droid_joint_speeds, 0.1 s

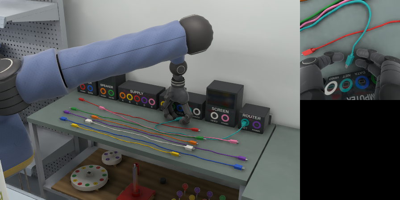R joints 105 37 -122 93 -67 11 61, 830 -274 4, 0 0 -100, 11 99 1, 31, tips 0 -28 158, 15 26 160, -15 26 160. Torso joints 674. Base. Camera -396 -1181 824, 68 60 -42, 65 -76 -2

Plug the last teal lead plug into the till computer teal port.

[0.00, 0.00, 0.00, -0.01, 0.00, 0.00, -0.01, 0.85, 0.000, 0.031, 0.000, 0.000, -0.026, 0.000, 0.000, -0.021, 0.000, 0.000, 0.000, 0.000, 0.00]
